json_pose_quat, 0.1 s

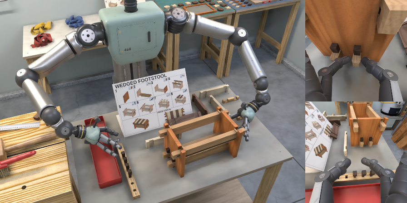R 480 -228 1045, 9 88 -46, 99 -4 10, 22, tips 0 -21 145, 23 101 131, 0 19 146, -23 102 129. L 518 375 919, 19 -86 -47, -98 -17 -10, 22, tips 0 21 145, 23 -103 129, 0 -19 147, -23 -100 131. Base. Camera 1364 -325 1995, -72 23 -65, 33 94 -3
{"right": {"position": [0.480, -0.228, 1.045], "rotation": [0.327, -0.599, -0.609, -0.404], "gripper": 0.022, "thumb": [0.000, -0.021, 0.145], "index": [0.023, 0.101, 0.131], "middle": [0.000, 0.019, 0.146], "ring": [-0.023, 0.102, 0.129]}, "left": {"position": [0.518, 0.375, 0.919], "rotation": [0.299, 0.638, -0.572, 0.419], "gripper": 0.022, "thumb": [0.000, 0.021, 0.145], "index": [0.023, -0.103, 0.129], "middle": [0.000, -0.019, 0.147], "ring": [-0.023, -0.100, 0.131]}, "base": [0.000, 0.000, 0.000]}

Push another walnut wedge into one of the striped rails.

{"right": {"position": [0.489, -0.227, 1.035], "gripper": 0.018, "thumb": [0.000, -0.018, 0.145], "index": [0.023, 0.103, 0.129], "middle": [0.000, 0.016, 0.146]}, "left": {"index": [0.023, -0.102, 0.130], "ring": [-0.023, -0.103, 0.129]}}
